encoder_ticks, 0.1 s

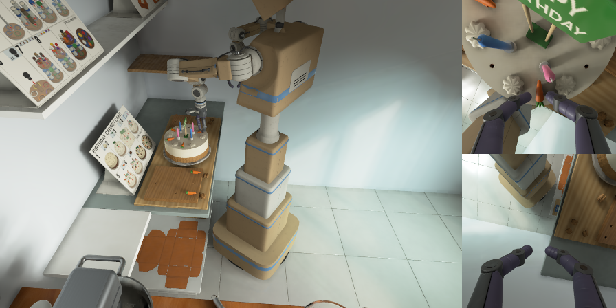R joints 87 23 -95 104 -84 -5 127, 359 -177 1110, 0 1 -100, 72 69 1, 19, tips 0 -18 146, 0 17 146. L joints 79 18 -117 95 -61 -13 -39, 336 177 983, 0 0 -100, 91 -41 0, 22, tips 0 19 146, 0 -19 147. Torso joints 743. Base. Camera -593 1195 1893, 45 -64 -62, -80 -59 3
3038,2313,964,3230,1092,1995,3490,19,0,-18,146,0,17,146,2947,2257,722,3129,1358,1896,1609,22,0,19,146,0,-19,147,743,0,0,2048

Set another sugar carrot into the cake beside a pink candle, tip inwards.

3038,2313,964,3231,1092,1995,3491,19,0,-18,146,0,17,146,2981,2305,729,3236,1327,1886,1631,26,0,22,146,0,-21,147,743,0,0,2048
